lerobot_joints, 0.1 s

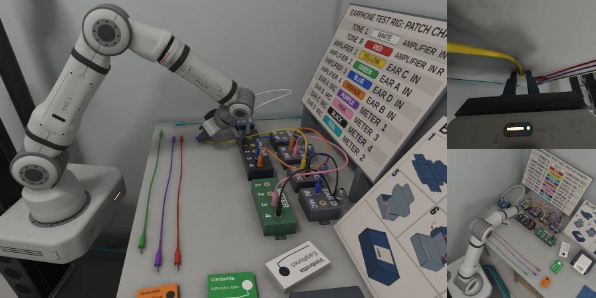R joints -21 32 98 33 84 36, 439 272 816, -62 34 -71, -48 -88 0, 20. Torso joints 293. Camera 640 -533 1281, -14 84 -53, 99 15 -1
{"j1.pos": -20.9, "j2.pos": 31.9, "j3.pos": 97.8, "j4.pos": 32.5, "j5.pos": 83.9, "j6.pos": 35.7, "grip.pos": 18, "t1.pos": 292.8}

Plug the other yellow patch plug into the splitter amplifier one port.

{"j1.pos": -21.1, "j2.pos": 32.2, "j3.pos": 98.0, "j4.pos": 32.6, "j5.pos": 83.5, "j6.pos": 35.6, "grip.pos": 0, "t1.pos": 292.6}
